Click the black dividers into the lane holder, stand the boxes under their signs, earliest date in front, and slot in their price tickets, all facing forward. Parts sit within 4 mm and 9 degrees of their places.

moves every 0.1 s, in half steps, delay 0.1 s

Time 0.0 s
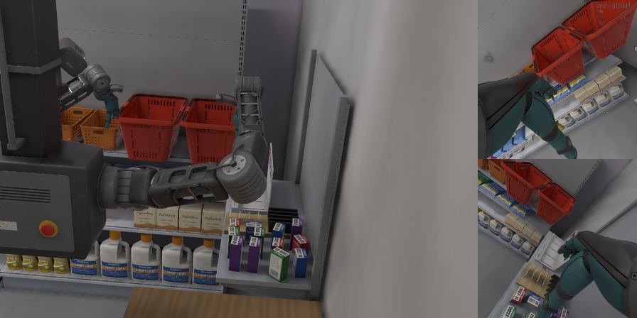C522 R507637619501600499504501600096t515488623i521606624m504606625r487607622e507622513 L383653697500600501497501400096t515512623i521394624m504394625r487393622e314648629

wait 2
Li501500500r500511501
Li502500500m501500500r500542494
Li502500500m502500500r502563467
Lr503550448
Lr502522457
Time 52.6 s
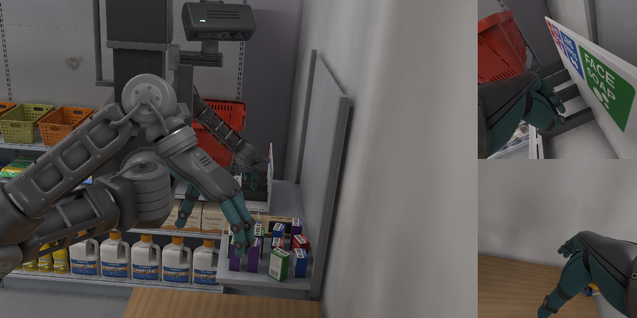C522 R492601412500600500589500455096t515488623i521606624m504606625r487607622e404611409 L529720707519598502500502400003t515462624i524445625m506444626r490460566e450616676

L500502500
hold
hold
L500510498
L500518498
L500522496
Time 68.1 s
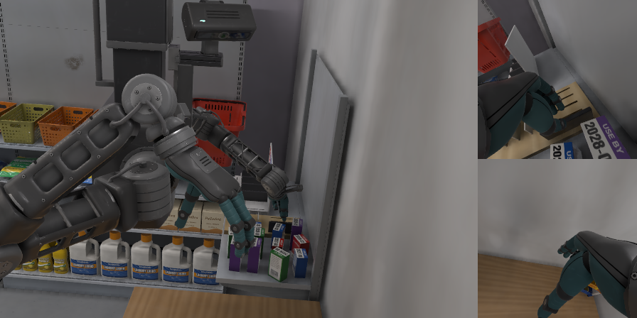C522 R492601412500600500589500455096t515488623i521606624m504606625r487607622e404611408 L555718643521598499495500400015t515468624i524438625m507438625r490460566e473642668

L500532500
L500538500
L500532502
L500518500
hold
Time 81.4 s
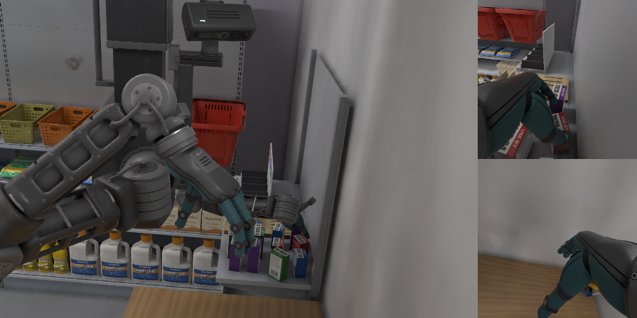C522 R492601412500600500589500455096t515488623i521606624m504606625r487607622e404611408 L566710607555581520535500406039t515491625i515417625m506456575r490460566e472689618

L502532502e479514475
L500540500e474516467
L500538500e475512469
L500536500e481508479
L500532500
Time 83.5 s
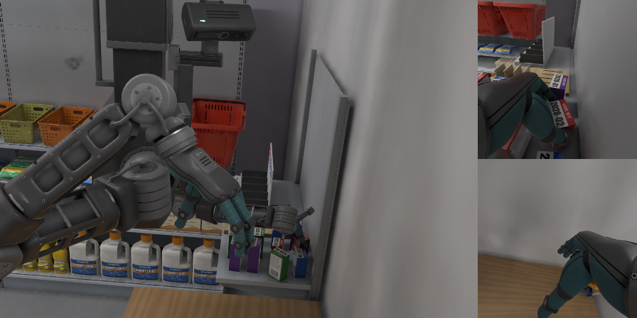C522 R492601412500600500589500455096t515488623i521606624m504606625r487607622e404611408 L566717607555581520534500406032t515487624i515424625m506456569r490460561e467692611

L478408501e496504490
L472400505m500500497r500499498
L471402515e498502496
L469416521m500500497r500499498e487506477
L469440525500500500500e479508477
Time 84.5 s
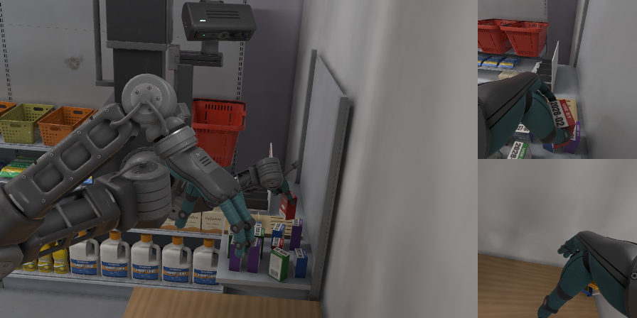C522 R492601412500600500589500455096t515488623i521606624m504606625r487607622e404611408 L552686621556581519532500405033t515487624i515424625m506455563r490457556e459693610

L461518604500508500500e417494532
L459516610502508500500e420484546
L461514610502508500500e422480546
L461516608500510500500e424478539
L461514608500510498500e428474535
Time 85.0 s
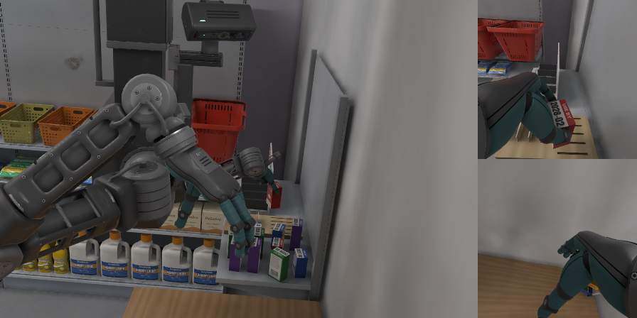C522 R492601412500600500589500455096t515488623i521606624m504606625r487607622e404611408 L541690651557581513523500403033t515487624i515424625m506455563r490457556e436690620

L459512610500510500500e433472531
L461512612502510500500e441472529
L465512612502510500500e451472528
L471514611500510500500e463472532
L479510613500510500500e478472537
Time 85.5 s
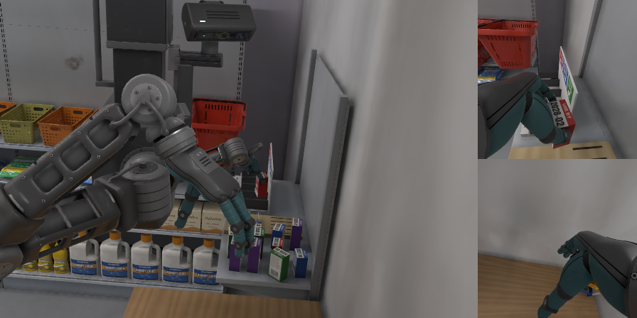C522 R492601412500600500589500455096t515488623i521606624m504606625r487607622e404611408 L532693676558581509514500401033t515487624i515424625m506455563r490457556e423684626

L489510615500510500500e490472542
L495510616502510500500e502472546
L501510616502510500500e512472549
L505512616500510500500e518472553
L509512616500510500500e527470557
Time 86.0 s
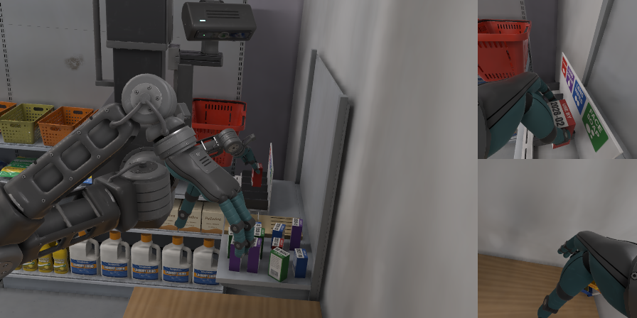C522 R492601412500600500589500455096t515488623i521606624m504606625r487607622e404611408 L530696705558581503505501400033t515487624i515424625m506455563r490457556e421677638

L511512616500508500500e533466559
L515512613500508500500e541462558
L519514611502508500500e549460558
L523518609502506500500
L527522605
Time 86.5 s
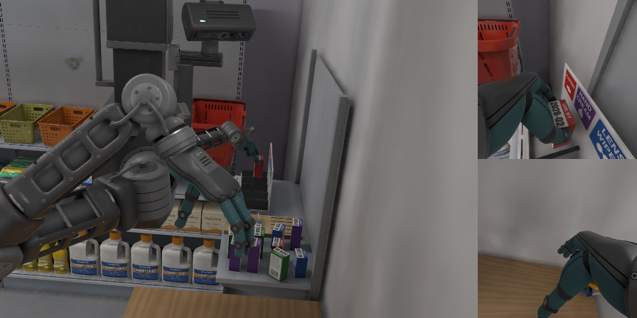C522 R492601412500600500589500455096t515488623i521606624m504606625r487607622e404611408 L534699735559581498496501400033t515487624i515424625m506455563r490457556e430667653

L524522585
L519524559
L509522532
hold
hold
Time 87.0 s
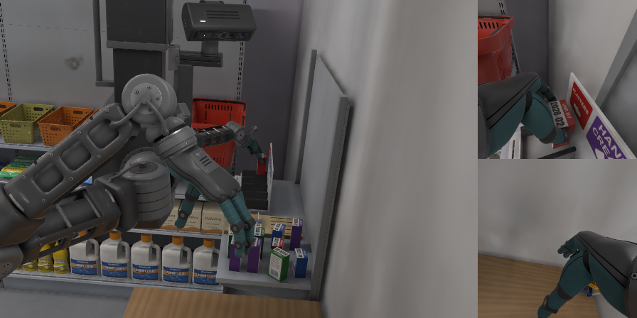C522 R492601412500600500589500455096t515488623i521606624m504606625r487607622e404611408 L538704752559581498496501400033t515487624i515424625m506455563r490457556e445660662

hold
hold
hold
L502502498
hold
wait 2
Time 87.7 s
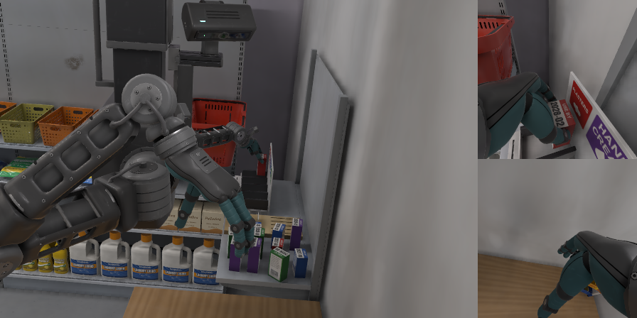C522 R492601412500600500589500455096t515488623i521606624m504606625r487607622e404611408 L538704751559581498496501400033t515487624i515424625m506455563r490457556e445661661

L508518502
L516536501
L514548499
L508548500
L502542500
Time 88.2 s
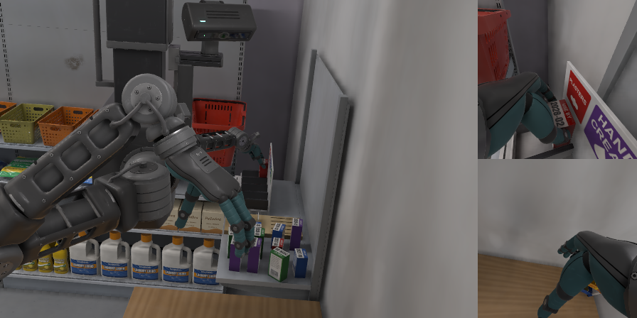C522 R492601412500600500589500455096t515488623i521606624m504606625r487607622e404611408 L540711751559581498496501400033t515487624i515424625m506455563r490457556e449662661

L502532500
L500516500
L500506500
hold
hold
Lt500493500i501506500
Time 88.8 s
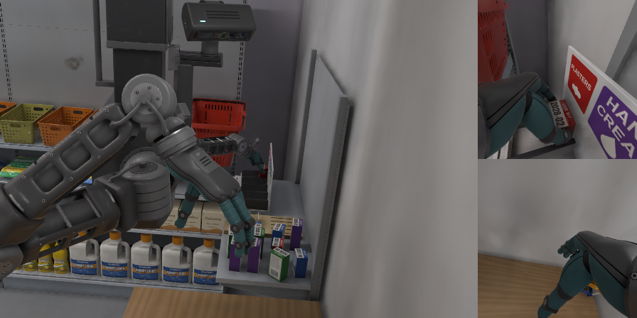C522 R492601412500600500589500455096t515488623i521606624m504606625r487607622e404611408 L541717751559581498496501400033t515487624i515423625m506455563r490457556e452663660

Lt499500500i500501500
Lt500502500i500498500
Lt500504500i500496500
Lt500504500i500496500
hold
Lt500499500i500497500m500501505r500502504
Lt500499500m500501506r500501505
L500488500m500500506r500500506
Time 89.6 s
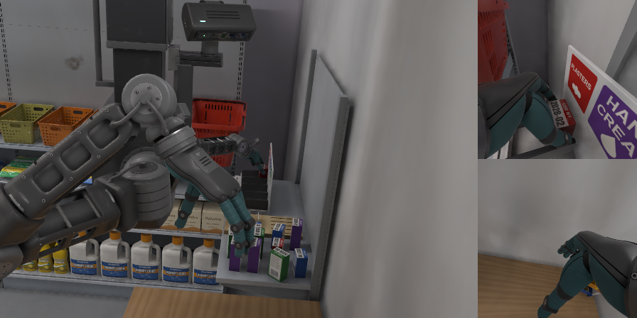C522 R492601412500600500589500455096t515488623i521606624m504606625r487607622e404611408 L541717751559581498496501400040t515492624i515418625m506456564r490458556e452663660

L500464500t500499500m500500506r500501506
L498452490m500500505e468488509
L493458472m500500504r500501503e454496500
L485476443m500500502e439514485
L480486413498502500500r500500501e428532467
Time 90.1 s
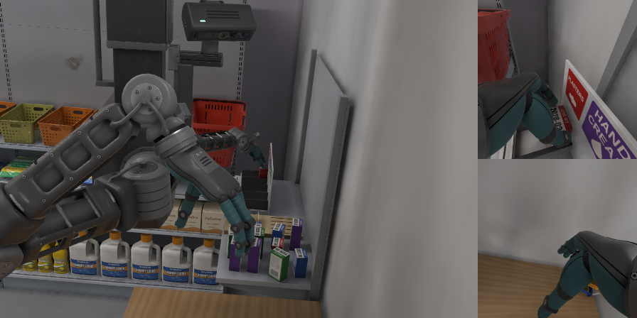C522 R492601412500600500589500455096t515488623i521606624m504606625r487607622e404611408 L540708748559581499496501400039t515490624i515417625m506456574r490460565e443663659

L477492393498504502500e424538457
L479494389500506504500e432534453
L485496387500508504500e440528455
L487500386500508506500e448522456
L489504384500508506500e454520458
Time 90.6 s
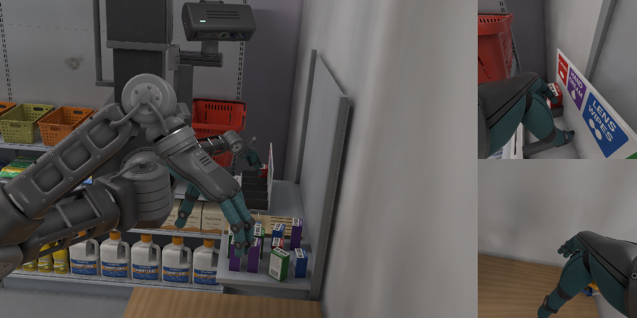C522 R492601412500600500589500455096t515488623i521606624m504606625r487607622e404611408 L535707723557582497493501400039t515490624i515417625m506456574r490460566e429670650

L491504384500510506500
L493506384498510506500
L493504386498510506500
L495504386500510506500e472510465
L499506386500510508500e477506471
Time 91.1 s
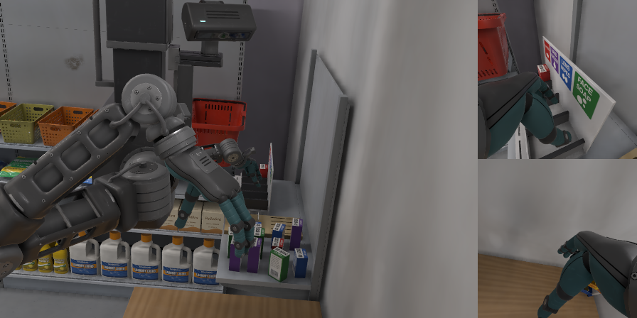C522 R492601412500600500589500455096t515488623i521606624m504606625r487607622e404611408 L533708690551585493485501401039t515490624i515417625m506456574r490460566e417676636

L507504388500510508500e489510474
L515504387500510508500e501516476
L523506387500510506500e511520479
L529506389500510506500e523522483
L535506390500510506500e533524484
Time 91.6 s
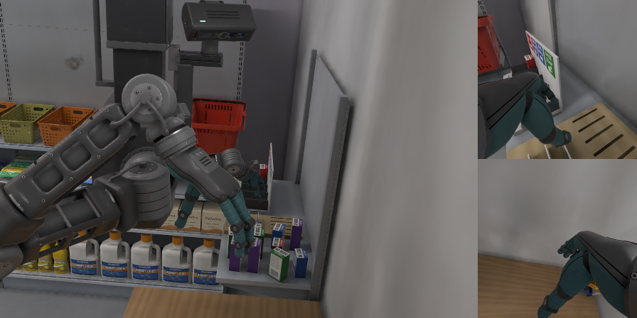C522 R492601412500600500589500455096t515488623i521606624m504606625r487607622e404611408 L536709661545589490477501403039t515490624i515417625m506456574r490460566e418680630

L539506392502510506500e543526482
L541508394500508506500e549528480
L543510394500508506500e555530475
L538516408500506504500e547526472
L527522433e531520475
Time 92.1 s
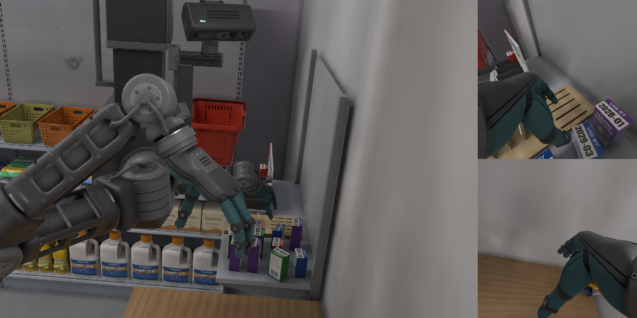C522 R492601412500600500589500455096t515488623i521606624m504606625r487607622e404611408 L545711636540591488470500405039t515490624i515417625m506456574r490460566e428686626

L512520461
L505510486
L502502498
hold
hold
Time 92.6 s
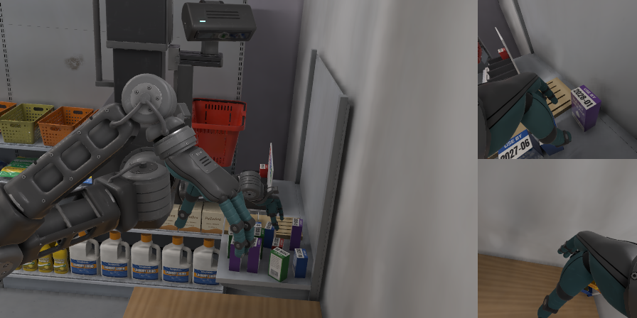C522 R492601412500600500589500455096t515488623i521606624m504606625r487607622e404611408 L549715627539591488469500405039t515490624i515417625m506456574r490460566e432689622

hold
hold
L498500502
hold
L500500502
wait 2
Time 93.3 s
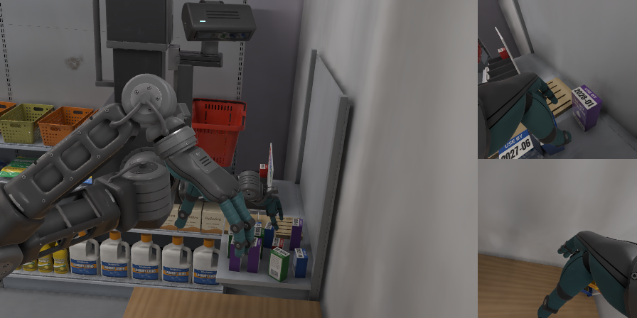C522 R492601412500600500589500455096t515488623i521606624m504606625r487607622e404611408 L548715627539591487469500405039t515490624i515417625m506456574r490460566e432688622

L494494502502500504500
L488490503502500508500
L484490503505498516500
L484494503507496524500
L484496503509496528500
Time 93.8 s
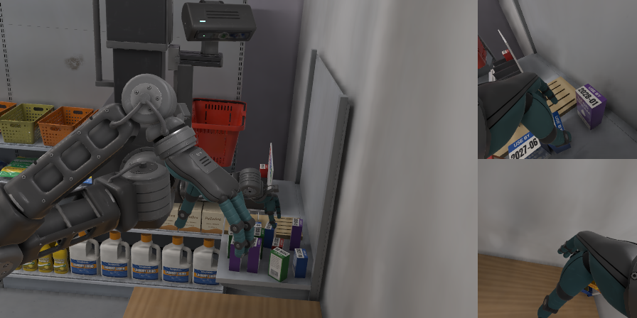C522 R492601412500600500589500455096t515488623i521606624m504606625r487607622e404611408 L546713628532594490470500405039t515490624i515417625m506456574r490460566e433688623

L484500503509496528500
L484506503507498522500
L488508503505498514500
L492508500502500508500
hold
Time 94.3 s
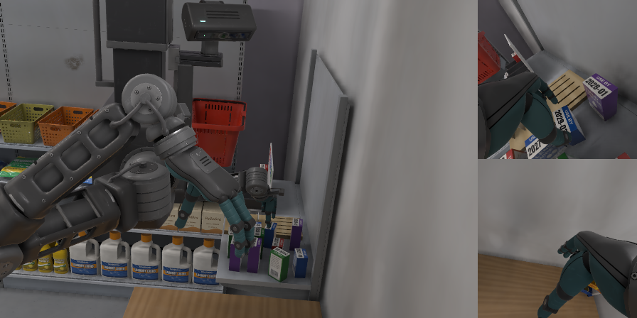C522 R492601412500600500589500455096t515488623i521606624m504606625r487607622e404611408 L541714629515599497473501404039t515490624i515417625m506456574r490460566e440689624

hold
hold
L502514500
L504530502
L502536500
L500532500e494498500
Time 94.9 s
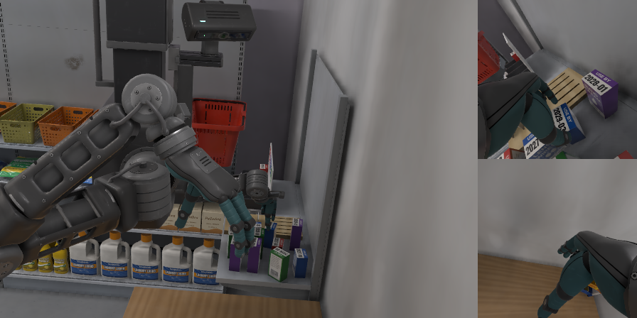C522 R492601412500600500589500455096t515488623i521606624m504606625r487607622e404611408 L542717629514599497472500404039t515490624i515417625m506456574r490460566e439690623

L500518500e498498504
hold
hold
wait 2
L500500500t500495500i500505500
hold
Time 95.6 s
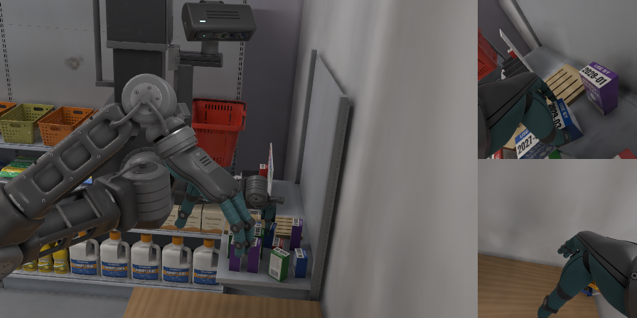C522 R492601412500600500589500455096t515488623i521606624m504606625r487607622e404611408 L542722629514599497472500404039t515490624i515417625m506456574r490460566e439689623

Li500505500
Lt500501500i500501500
Lt500496500i500505500m500500499
Lt501491499i501509499m500500497r500500497
L500498500t501488499i501511499
L500480500m500500497r500500497
L502460502t501487498i501512498m500500497r500500497
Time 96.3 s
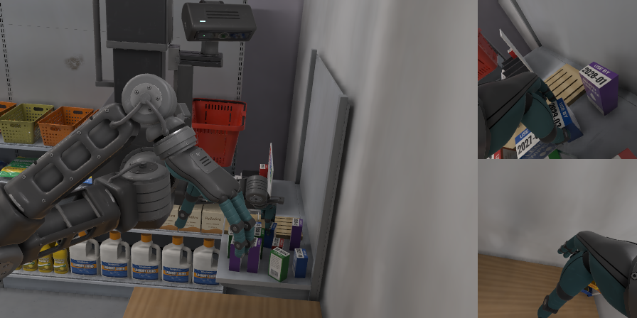C522 R492601412500600500589500455096t515488623i521606624m504606625r487607622e404611408 L542722629514599497472500404032t515486624i515422625m506456572r490459563e439689623

L506454510m500500497
L509458524500498500500m500500497r500500497
L512462547t500488499m500500497r500499497
L515458567e517488531
L506458578500498500500m500500497r500499498e510484536
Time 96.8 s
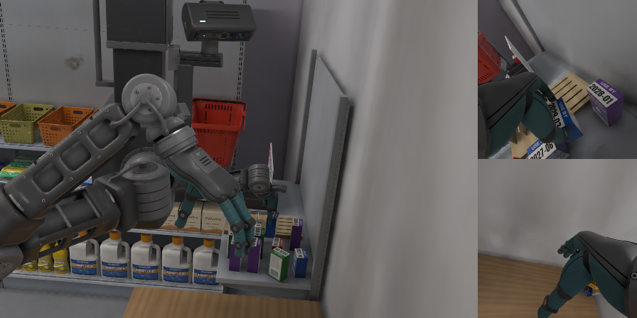C522 R492601412500600500589500455096t515488623i521606624m504606625r487607622e404611408 L543712633514599496473500404031t515485624i515422625m506456567r490459559e442689625

L490460581500494500500e497484532
L472466585500492500500m500499498r500499498e479484527
L458470592500490500500e467482526
L450476600502490500500
L451484604502490500500
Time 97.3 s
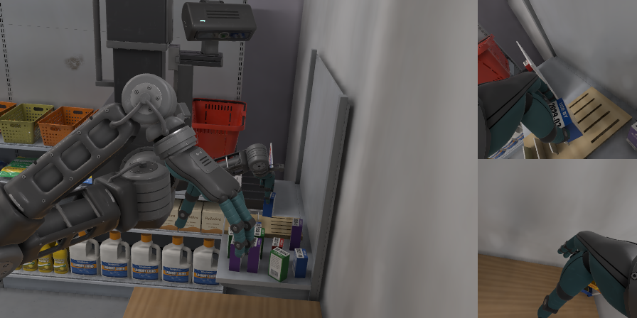C522 R492601412500600500589500455096t515488623i521606624m504606625r487607622e404611408 L539702655514599497478500403032t515486624i515422625m506455564r490458556e440685633

L463490606500490500500
L475492607500488500500
L493494612502488500500e511484530
L505498614502488500500e526480537
L515502615502490500500e536480540
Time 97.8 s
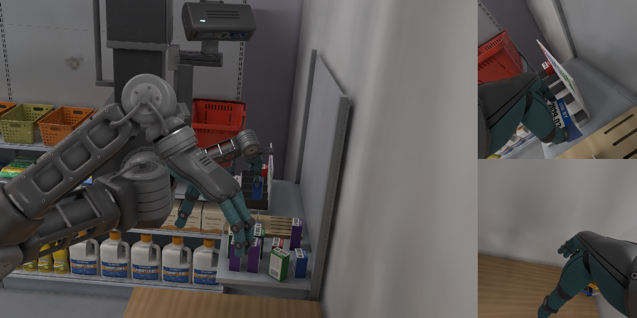C522 R492601412500600500589500455096t515488623i521606624m504606625r487607622e404611408 L531699682514599498487500401032t515486624i515422625m506455564r490457556e435681638

L521508613500490500500e544480536
L525514605500492500500e546480534
L524518591502494500500e543480528
L519524563
L512524536
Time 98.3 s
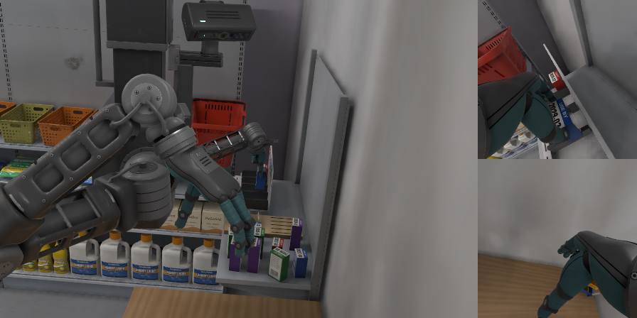C522 R492601412500600500589500455096t515488623i521606624m504606625r487607622e404611408 L535702710514599499495500400032t515486624i515422625m506455564r490457556e446676648

L505518514
hold
hold
hold
hold
hold
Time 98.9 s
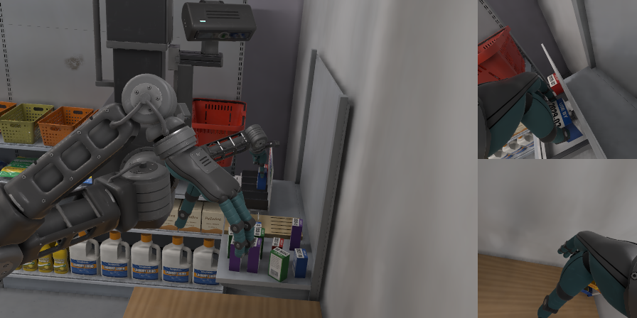C522 R492601412500600500589500455096t515488623i521606624m504606625r487607622e404611408 L537705715514599500495501400032t515486624i515422625m506455564r490457556e448675648

hold
L502500498
hold
Lt502487499m500500499r500499500
L500498500
hold
L504508500498500500500
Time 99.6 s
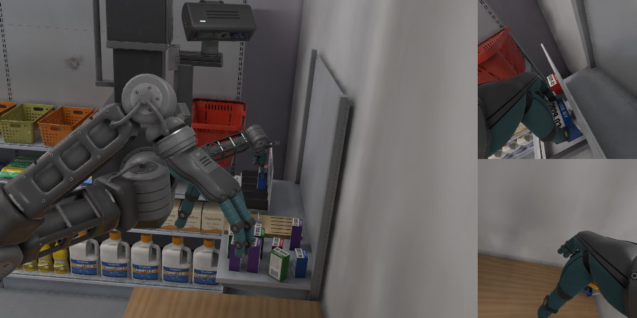C522 R492601412500600500589500455096t515488623i521606624m504606625r487607622e404611408 L537705715514599500495501400032t516486625i515422625m506455563r490457556e448675648

L510526502496498500500
L512542499
L508550500
L504546500
L502536500
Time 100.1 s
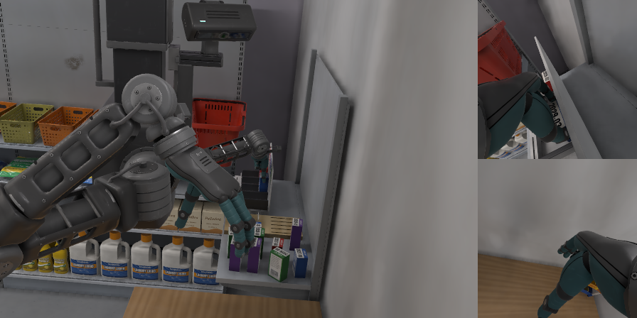C522 R492601412500600500589500455096t515488623i521606624m504606625r487607622e404611408 L539712715514599499496499400032t516486625i515422625m506455563r490457556e451676647

L502522500
hold
L500502500t500488498
hold
hold
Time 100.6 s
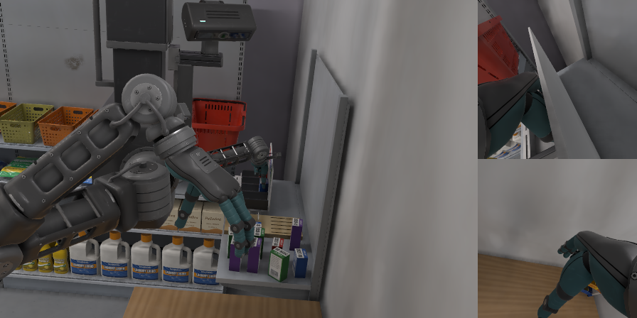C522 R492601412500600500589500455096t515488623i521606624m504606625r487607622e404611408 L539717715514599499496499400032t516486625i515422625m506455563r490457556e451677646

Lt500494500i500506500
Lt500500501i500500501
Lt500502500i500498500
Lt500504500i500496500
Li500496499
Lt500503500m500500501
Lt500501500m500501505r500502504
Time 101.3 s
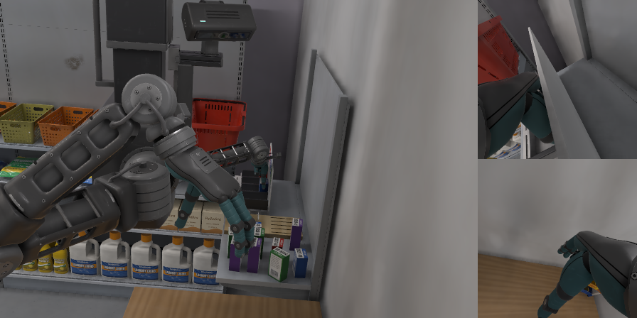C522 R492601412500600500589500455096t515488623i521606624m504606625r487607622e404611408 L539717715514599499496499400039t515490625i515418625m506455563r490457556e451677646

Li500499500m500502507r500501505
L500488500m500501507r500501505
L500464500m500500506r500501505
L498452490r500501505
L493458470m500500503r500501504e482498503
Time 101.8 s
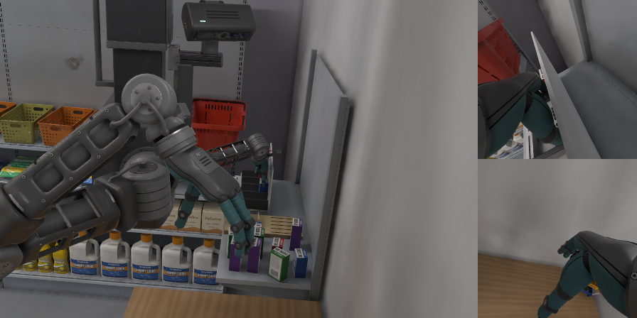C522 R492601412500600500589500455096t515488623i521606624m504606625r487607622e404611408 L539711714514599499496499400039t515491625i515416625m506457573r490459564e451677647

L483474441r500501502
L478482413
L477490393
L479494385498502500500
L483496385e464520464
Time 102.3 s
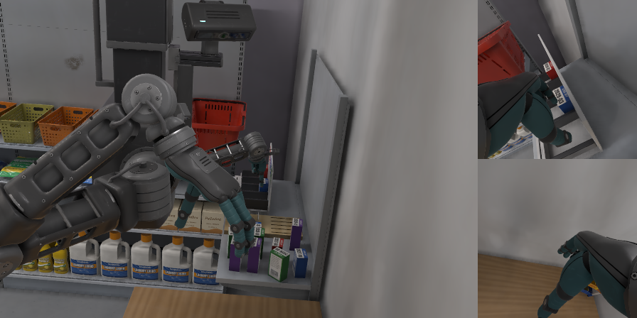C522 R492601412500600500589500455096t515488623i521606624m504606625r487607622e404611408 L535707692514599499496499400039t515491625i515416625m506457574r490460566e441682639

L487498384500502500500e470516467
L491500384500502500500e476516467
L495500382500504500500e484516465
L495500384e490514466
L495500384e494514466
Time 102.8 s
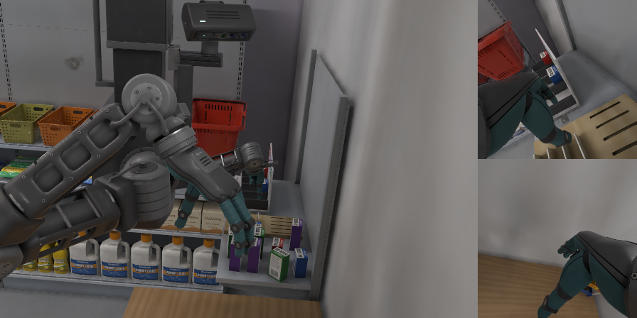C522 R492601412500600500589500455096t515488623i521606624m504606625r487607622e404611408 L532707662515599499493500400039t515491625i515416625m506457574r490460566e435686631

L493502384500502502500e498516466
L495502384500504502500e502516466
L495502384e504516466
L495502384498502500500e508514466
L495504384500502500500e510516458
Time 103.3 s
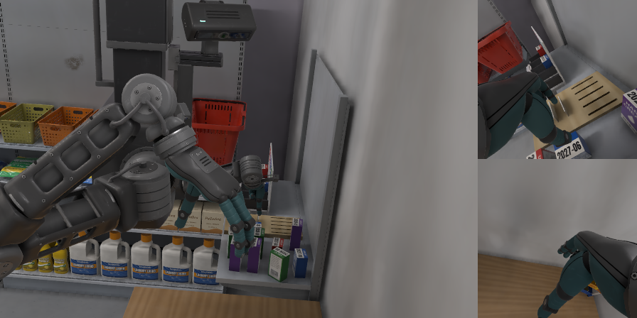C522 R492601412500600500589500455096t515488623i521606624m504606625r487607622e404611408 L531707635514599499492500400039t515491625i515416625m506457574r490460566e436689624

L495506386500504500500e507522432
L496512402e505520432
L497520428
L498520462
L499512486
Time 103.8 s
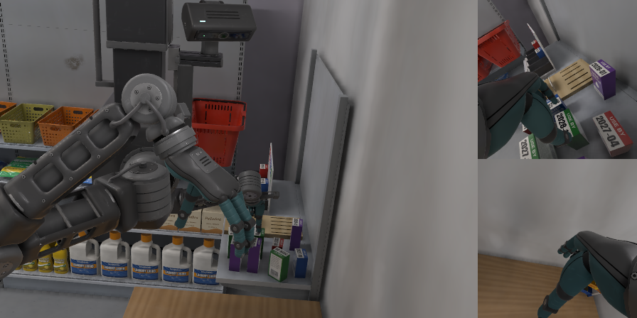C522 R492601412500600500589500455096t515488623i521606624m504606625r487607622e404611408 L530710611514599499490501401039t515491625i515416625m506457574r490460566e437693610

hold
hold
hold
hold
L500514500500498500500
L500530502
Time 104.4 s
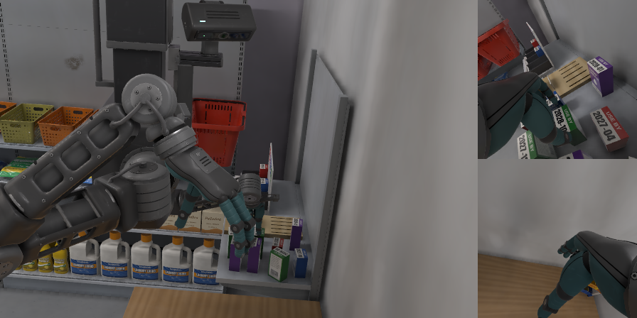C522 R492601412500600500589500455096t515488623i521606624m504606625r487607622e404611408 L530711611514599499490500400039t515491625i515416625m506457574r490460566e437693609

L498538500
L500532500
L500520500
hold
hold
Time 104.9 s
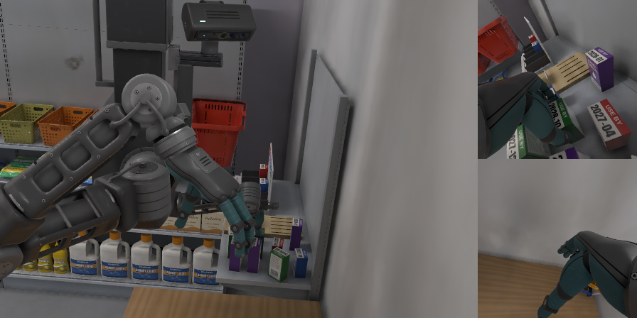C522 R492601412500600500589500455096t515488623i521606624m504606625r487607622e404611408 L530718611514599499491500400039t515491625i515416625m506457574r490460566e435693608

hold
Lt499497500i500506501
hold
Lt500497500i500505500
Lt500497500i500501500
Lt500502500
Lt501498499i501506499
Lt501493499i501511498m500500497r500500498
